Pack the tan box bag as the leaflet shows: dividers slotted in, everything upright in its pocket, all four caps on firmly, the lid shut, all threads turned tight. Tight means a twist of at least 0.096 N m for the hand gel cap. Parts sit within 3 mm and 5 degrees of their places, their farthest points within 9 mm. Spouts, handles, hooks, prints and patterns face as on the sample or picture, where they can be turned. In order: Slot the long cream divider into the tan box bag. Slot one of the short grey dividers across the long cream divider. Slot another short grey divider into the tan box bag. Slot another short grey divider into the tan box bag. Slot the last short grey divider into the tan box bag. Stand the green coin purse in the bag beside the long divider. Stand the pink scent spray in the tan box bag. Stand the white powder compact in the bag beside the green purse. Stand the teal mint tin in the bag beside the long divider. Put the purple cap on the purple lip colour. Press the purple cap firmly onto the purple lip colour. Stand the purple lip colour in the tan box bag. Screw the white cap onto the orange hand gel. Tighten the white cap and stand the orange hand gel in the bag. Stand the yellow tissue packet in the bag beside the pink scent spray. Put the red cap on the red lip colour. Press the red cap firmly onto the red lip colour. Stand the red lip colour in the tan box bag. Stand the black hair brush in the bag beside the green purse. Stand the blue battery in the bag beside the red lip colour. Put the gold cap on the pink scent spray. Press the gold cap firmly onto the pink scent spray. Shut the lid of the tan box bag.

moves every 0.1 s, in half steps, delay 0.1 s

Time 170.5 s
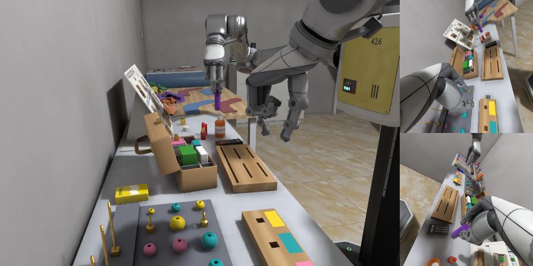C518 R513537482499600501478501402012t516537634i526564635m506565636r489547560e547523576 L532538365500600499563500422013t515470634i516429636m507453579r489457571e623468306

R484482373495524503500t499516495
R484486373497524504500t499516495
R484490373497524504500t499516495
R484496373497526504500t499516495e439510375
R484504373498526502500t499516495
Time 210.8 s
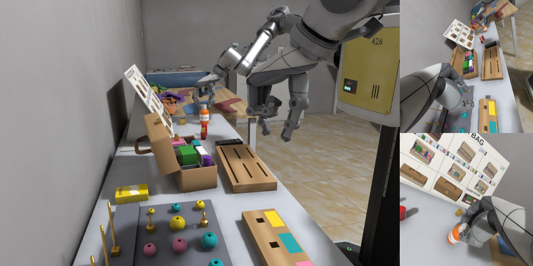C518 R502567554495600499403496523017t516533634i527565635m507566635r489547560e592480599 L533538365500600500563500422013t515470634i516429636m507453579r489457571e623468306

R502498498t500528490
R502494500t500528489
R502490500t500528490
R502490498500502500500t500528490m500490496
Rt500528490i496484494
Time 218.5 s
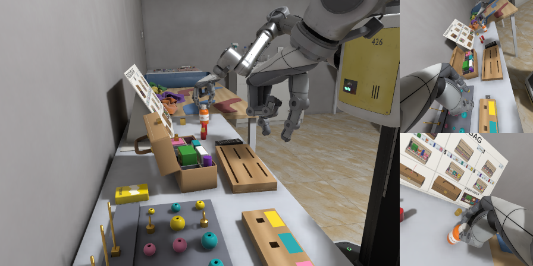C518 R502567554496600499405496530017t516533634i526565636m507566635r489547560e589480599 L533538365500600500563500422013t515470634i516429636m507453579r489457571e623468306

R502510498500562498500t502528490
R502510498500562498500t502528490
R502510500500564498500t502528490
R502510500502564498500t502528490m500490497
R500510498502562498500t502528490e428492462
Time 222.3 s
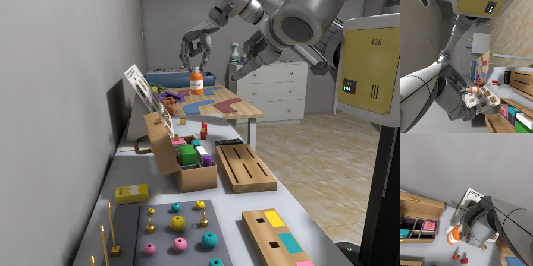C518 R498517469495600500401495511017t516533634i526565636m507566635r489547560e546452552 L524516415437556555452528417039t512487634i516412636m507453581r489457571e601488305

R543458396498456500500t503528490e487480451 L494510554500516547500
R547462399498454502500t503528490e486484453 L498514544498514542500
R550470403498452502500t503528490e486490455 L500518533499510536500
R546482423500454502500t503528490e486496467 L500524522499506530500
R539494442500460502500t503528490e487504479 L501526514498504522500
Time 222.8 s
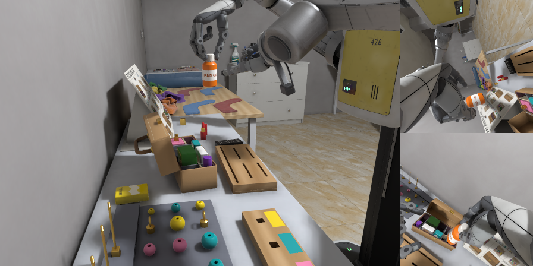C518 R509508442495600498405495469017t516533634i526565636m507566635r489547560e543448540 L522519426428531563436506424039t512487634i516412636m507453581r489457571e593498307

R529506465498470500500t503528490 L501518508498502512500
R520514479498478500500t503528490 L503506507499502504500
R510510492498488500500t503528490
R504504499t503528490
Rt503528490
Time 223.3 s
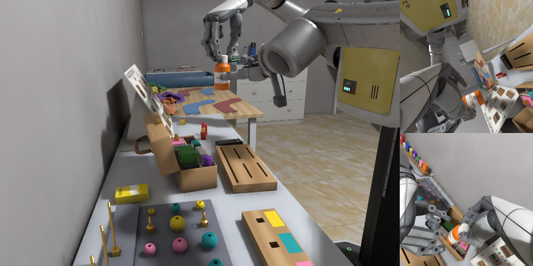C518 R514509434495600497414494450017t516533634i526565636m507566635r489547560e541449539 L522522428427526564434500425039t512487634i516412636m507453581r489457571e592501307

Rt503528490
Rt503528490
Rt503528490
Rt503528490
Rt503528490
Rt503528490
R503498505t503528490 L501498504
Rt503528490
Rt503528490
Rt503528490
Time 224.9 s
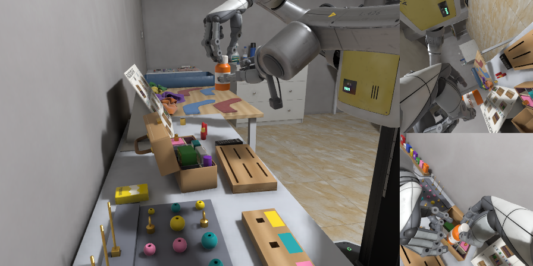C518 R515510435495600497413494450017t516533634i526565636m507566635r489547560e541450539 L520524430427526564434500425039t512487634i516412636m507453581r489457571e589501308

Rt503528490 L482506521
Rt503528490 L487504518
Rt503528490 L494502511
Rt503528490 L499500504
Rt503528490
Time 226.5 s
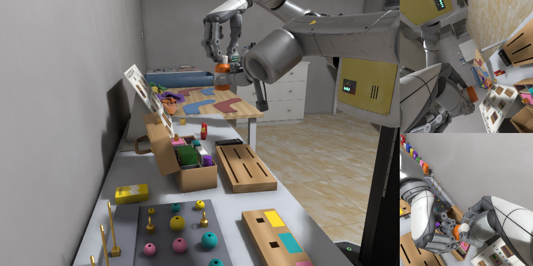C518 R515510435495600497413494450017t516533634i526565636m507566635r489547560e541450539 L515526434427526564434500425022t514477634i517426635m507453578r489456569e583502312

Rt503528490 Lt501485497i502515496m500500497r500500497
Rt503528490 Lt501485497m500500497r500500497
Rt503528490 Lt501485497m500500497r500500497
Rt503528489 Lt501485497i501515496m500500497r500499497
Rt503528489 Lt501485497m500500497r500499497
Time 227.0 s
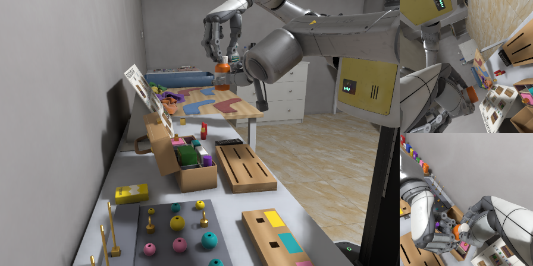C518 R515510435495600497413494450017t516533634i526565636m507566635r489547560e541450539 L515526434427526564434500425021t514477634i517427635m507453574r489456565e583502312

Rt503528489 Lt501486497m500500497r500499497
R502498502500502500500t503528490 Lt501486497m500500497
R502498502500510500500t503528490 Lt501485497m500500497r500499498
R502498502500522500500t503528490 Lt501485497m500499498
R504498501500536502500t503528490 Lt501485497r500498499
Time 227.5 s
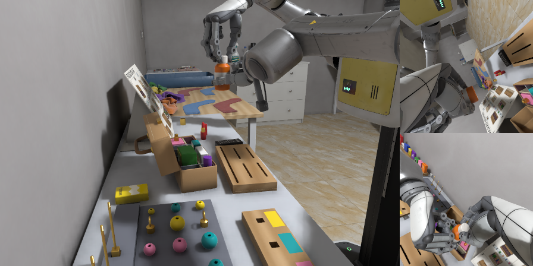C518 R514510435495600497411494455017t516533634i527565636m507566635r489547560e541449537 L515526434427526564434500425021t514477634i516427635m507452569r489455561e583502312

R504498501500542502500t503528490 Lt501485497m500499499
R504498501500546502500t503528490 Lt501485497
R502498500500546500500t504528490e504474446 Lt500485497
R502498500500546500500t504528490 Lt500485497
R504498503502546502500t504528490 Lt500485497
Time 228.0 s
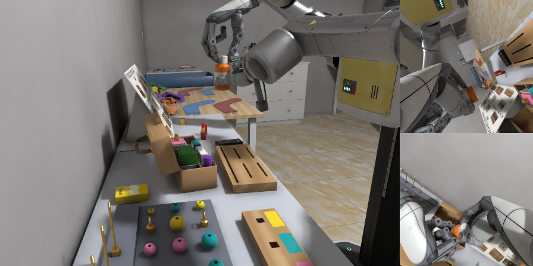C518 R514510435494600498400494492017t516533634i527565636m507566635r489547560e542442525 L515526434427526564434500425022t514477634i516427635m507451568r489453560e583502312

R504498503502546502500t504528490 Lt500485497
R502498502500544502500t504528490 Lt500485497
R502498502500544500500t504528490 Lt500485497
R502498502500546500500t504528490 Lt500485497
R504498503502546502500t504528490e510486443 Lt500484497
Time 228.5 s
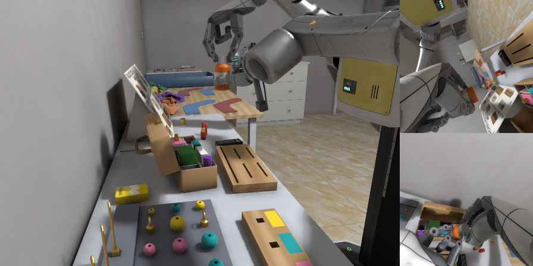C518 R514510435493600501406493533017t516533634i527565636m507566635r489547560e543438512 L515526434428526564434500425022t514478634i516427635m507451568r489453560e583502312

R504498503502546502500t504528490 Lt500484497i502514497
R504498501500546502500t504528489 Lt500484497
R502498502500546500500t504528489e514490448 Lt500484497
R502498502500546500500t504528489e531476443 Lt501483497
R502498502502544502500t504527490i495483493e541468440 Lt501483496
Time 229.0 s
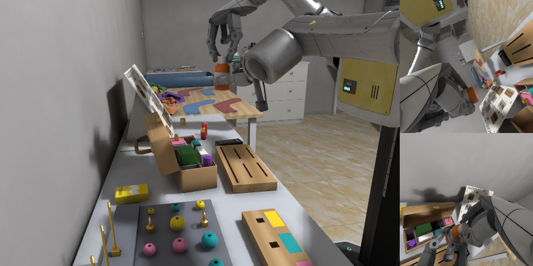C518 R515510435493600504427493568016t516533634i527565636m507566635r489547560e548434498 L515526434428526564434500425022t514478634i516429635m507451568r489453560e582502312

R502496502502534502500t504527490e536476450 Lt501484497
R502496502500522502500 Lt500485496
R499498506500512502500 Lt500485497
Lt500486497
Rt504528490 Lt500486497
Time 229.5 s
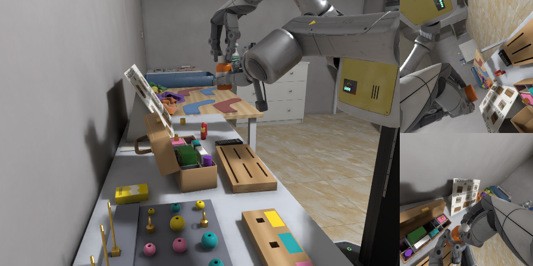C518 R515510434493600504444493583017t516533634i525566636m507566635r489547560e553430492 L515526434428526564434500425019t514475634i516430635m507451567r489453560e582502312

R502498502 Lt500486497
Rt504528490 Lt500486497
Rt504528490 Lt500486497
Rt504528490 L501498504t500486497
Rt504528490 Lt500486497
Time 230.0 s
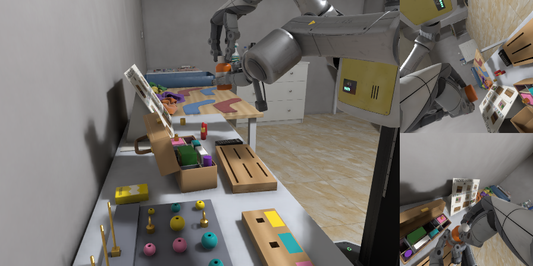C518 R515510434493600505444493583017t516533634i525566636m507566635r489547560e553430491 L515526434428526564434500425019t514475634i516429635m507451567r489453560e582502312

Rt504528490 Lt500486497
R501498504t504528490 Lt499487497
Rt504528490 Lt499487497
Rt504528490 Lt500493499i501506499
Rt504528490i497483494 L504498501t500499500i500501500
Rt504528490 Lt500501500i500499500
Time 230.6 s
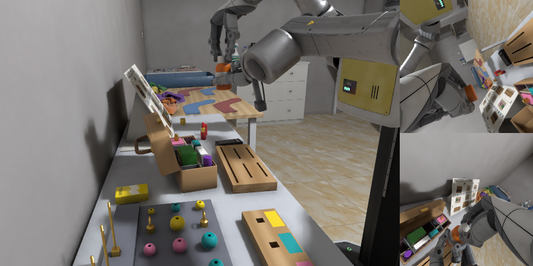C518 R515510434493600505444492583017t516533634i525566636m507566635r489547560e553430491 L515526435428526564434501425019t514476634i516429635m507451567r489453560e582502312

Rt504528490
Rt504527490 Lt500500499i500500499
Rt504527490 Lt500501500
Rt504527490 Lt499504500i500496500m500500501
Rt504527490 Lt499508500i501490500m500501506r500502505
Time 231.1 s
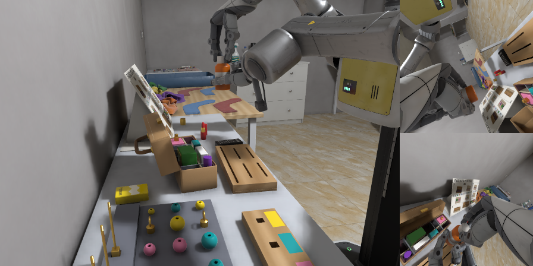C518 R515510435493600505444492583017t516533634i525566636m507566635r489547560e553430492 L515526434427526564434500425024t514478634i516426635m507451567r489453560e582502312

Rt504527490 Lt499507500i501487500
Rt503527490 Lt499503500i500493500m499500506r500501506
Rt503527490 Lt500499500m499500506r500501506
Rt503527490 Li499501500m500501506r500501505
Rt503527490 L509496497i500501500r500501504
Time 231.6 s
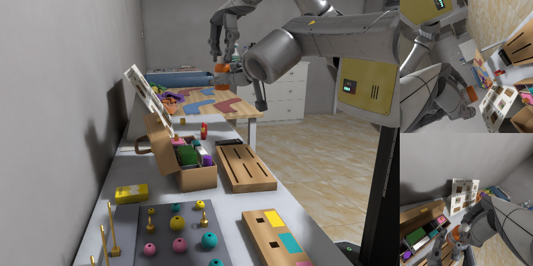C518 R514510435493600505444492583017t516533634i525566636m507566635r489547560e553430491 L515526434427526564434500425034t513484634i516414635m506452577r489456569e582502312

Rt503527490 L521492487r500501502
Rt503527490 L530490479m500500501
Rt503527490 L533490477
Rt503527490 L530488479
Rt503527490 L526490482
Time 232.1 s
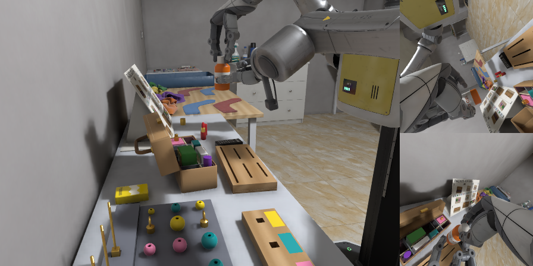C518 R515510435493600505444492583017t516533634i525566636m507566635r489547560e553430491 L521524429427526564434500425033t513483634i516415635m507453580r489457571e590502308

Rt503527490 L518492489
Rt503527490 L509496496
Rt503527490
Rt503527490
Rt503527490 L501498504
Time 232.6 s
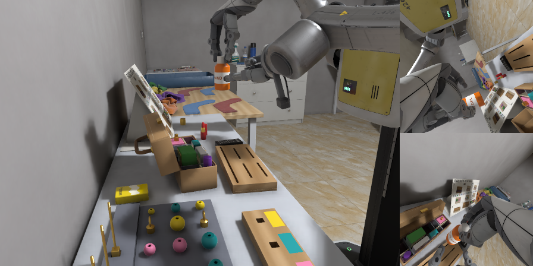C518 R514510435493600505444492583017t516533634i525566636m507566635r489547560e553430492 L523523427427526564434500425033t513483634i516415635m507453580r489457571e593502306

Rt503527490
Rt503527490
Rt503527490i498482493 L502490498499498496500
Rt503527490 L503478492501496486500e506476499
R495492503t503527490e503498496 L506470481501494474500
R481480503500498500500t503527490e514490492 L508470465502490464500
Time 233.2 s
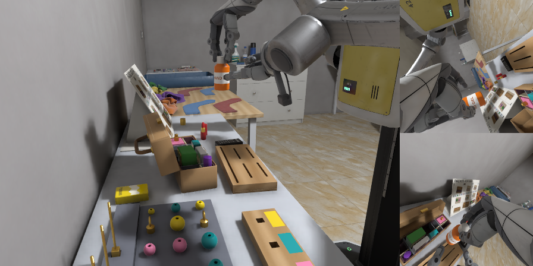C518 R514510435493600505444492583016t516533634i527565636m507566635r489547560e554430491 L524520425428531562436505424033t513483634i516415635m507453580r489457571e595497306

R463494501500492500500t503527490e503498492 L509474451504488458500
R441532499500480500500t503527490e473524501 L509480439502484456500
R429570501500470498500t503527490e450544509 L509486430500482453500e550488485
R426590503498466498500t503527490e434562518 L509492426500480453500e552500485
R435596502498466500500t503527490e433570520 L510498423500478455500e555496488
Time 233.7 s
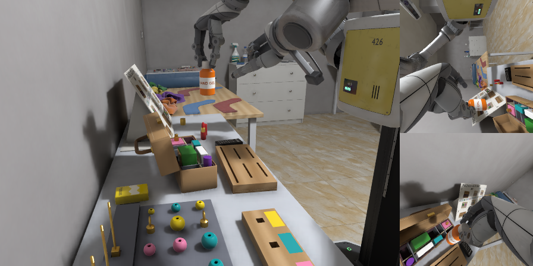C518 R501517434494600505432492573016t516533634i527565636m507566635r489547560e546437492 L526516409437556554454529416033t513483634i516415635m507453580r489457571e608492302

R443600502498468502500t503527490e440570516 L513502419498476457500e556480492
R453596502500470502500t503527490e452562510 L513504415496476457500e554470495
R465586502500474502500t503527490e458556507 L513508415495474459500
R477572502498480502500t503527490e468546506 L511510415495472460500
R489558504498486502500t503527490 L511514415493470460500
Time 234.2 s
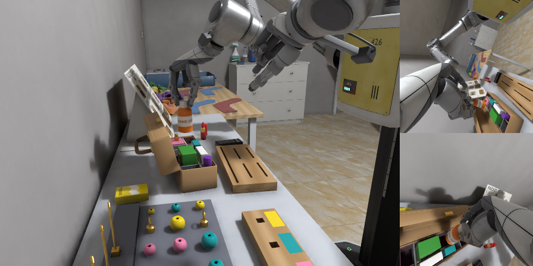C518 R488539434493600504416492554016t516533634i527565636m507566635r489547560e536449495 L529518389452577542484539409033t513483634i516415635m507453580r489457571e621486301

R495538503498490502500t503527490 L513516415491468462500
Rt503527490i495482493 L513520417488468463500
Rt503527490 L512522421486468463500
R504498503t503527490i496482493 L510524423486466465500
Rt503527490 L507528426483464469500
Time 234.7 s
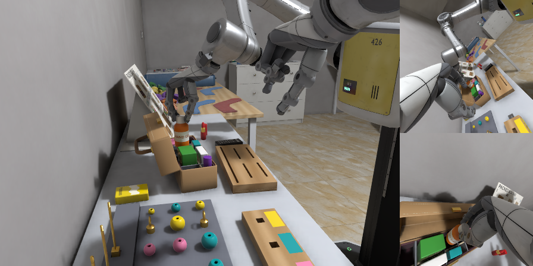C518 R486548434493600502413492548017t516533634i525566636m507566635r489547560e533454496 L533524365472593524523531408033t513483634i516415635m507453580r489457571e632481301

Rt503527490 L508532434483464470500
Rt503527490 L506532446483468472500
Rt503527490 L505532460482472476500
Rt503527490 L503530474485476483500
Rt503527490 L503530484488482488500
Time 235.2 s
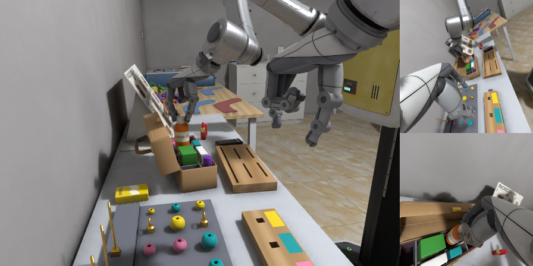C518 R486548434493600502413493548017t516533634i526566636m507566635r489547560e533454496 L535533347495600505557507418033t513483634i516415635m507453580r489457571e634480301

Rt503527490 L501522492491490492500
Rt503527490 L502510498494496497500
Rt503527490 L502500502
Rt503527490
Rt503527490m500490496
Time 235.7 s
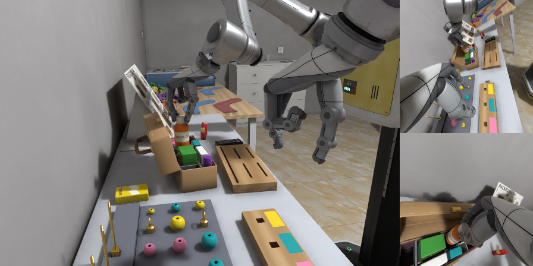C518 R486548434493600502413493548017t516533634i526566636m507566635r489547560e533454496 L536537345500600499563500422033t513483634i516415635m507453580r489457571e633480301

Rt503527490
Rt503527490
R500500502500502500500t503527490
R499504504500508500500t503527490
R499512506500508500500t503527490
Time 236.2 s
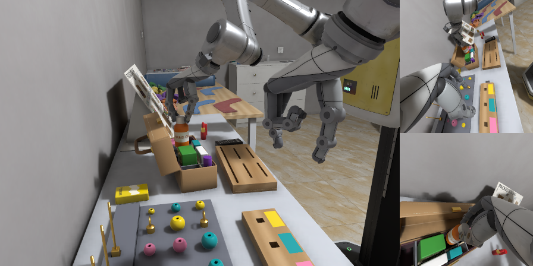C518 R486549434493600502413493549017t516533634i526566636m507566635r489547560e533454496 L536537345500600499563500422033t513483634i516415635m507453580r489457571e633480301

R499520504t503527490
R502524502t503527490
R502524502t503527490
R502526502t503527490
R502528502500500500500t503527490
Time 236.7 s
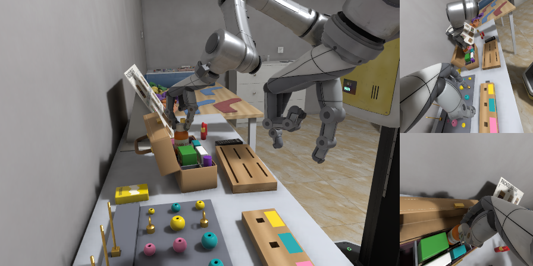C518 R486555434493600502415493551017t516533634i526566636m507566635r489547560e531459494 L536537345500600499563500422033t513483634i516415635m507453580r489457571e633480301

R504532503t503527490e493520484
R501534504t503527490
R502530502t503527490
R502524502t503527490
R504516503t503527490
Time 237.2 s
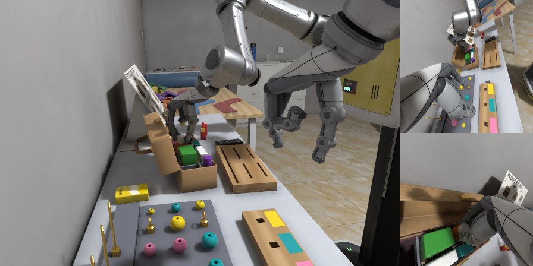C518 R486564434493600503415493551017t516533634i526566636m507566635r489547560e529464491 L536537345500600499563500422033t513483634i516415635m507453580r489457571e633480301

R504512503t503527490
R502508502t503527490
Rt503527490
Rt503527490
Rt503527490
Rt503527490
